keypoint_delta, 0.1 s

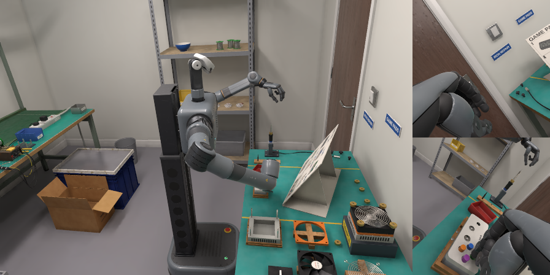R 215 849 1188, -2 99 16, 19 -15 97, 0, tips 23 43 81, 23 46 123, 6 44 75, -13 40 67. L 414 641 1804, 35 90 -26, -83 43 37, 13, tips 17 -32 124, 25 -62 125, 6 -62 125, -13 -40 67. Base. Camera 910, -3 44 90, 100 8 0

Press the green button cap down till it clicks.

R500513498500501498500501498t501501500i500503501m500500501r500500500 L503500498503499499496503502t500500500i500500499m500500500r500500500 B500500500
